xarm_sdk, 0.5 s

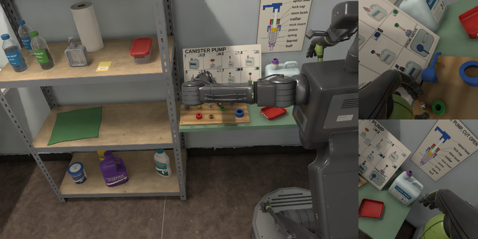R 281 3 1078, 0 0 -100, 100 0 0, 96, tips 15 -12 123, 21 106 124, 4 106 125, -13 107 122, -28 104 102. L 458 372 776, 0 0 -100, -72 69 0, 31, tips 15 -24 125, 24 -70 125, 6 -70 126, -10 -40 66, -22 -39 59. Base. Camera -793 560 1742, 76 3 -65, -4 -100 -9
right.set_servo_cartesian([280.7, 3.0, 1078.4, -179.9, -0.2, 90.0])
right.set_gripper_position(850)
right.move_thumb(15.0, -12.0, 123.1)
right.move_index(21.1, 105.6, 124.2)
right.move_middle(4.0, 106.3, 125.3)
right.move_ring(-12.5, 106.7, 121.6)
right.move_little(-28.1, 104.4, 102.2)
left.set_servo_cartesian([458.5, 371.9, 775.8, 179.9, -0.2, -134.0])
left.set_gripper_position(274)
left.move_thumb(15.1, -23.9, 124.6)
left.move_index(23.6, -69.7, 125.4)
left.move_middle(6.1, -69.9, 125.5)
left.move_ring(-9.9, -40.1, 66.2)
left.move_little(-21.6, -39.2, 59.4)
base.move(0.0, 0.0, 0.0)

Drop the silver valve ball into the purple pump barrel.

right.set_servo_cartesian([280.8, 3.0, 1078.4, -179.9, -0.3, 90.0])
right.move_thumb(14.9, -12.0, 123.1)
left.set_servo_cartesian([458.5, 371.6, 762.7, 180.2, 0.1, -134.5])
left.set_gripper_position(276)
left.move_thumb(15.3, -23.7, 124.8)
left.move_index(23.6, -69.9, 125.5)
left.move_middle(6.0, -69.8, 125.6)
left.move_ring(-10.0, -40.8, 65.7)
left.move_little(-21.2, -38.5, 59.5)
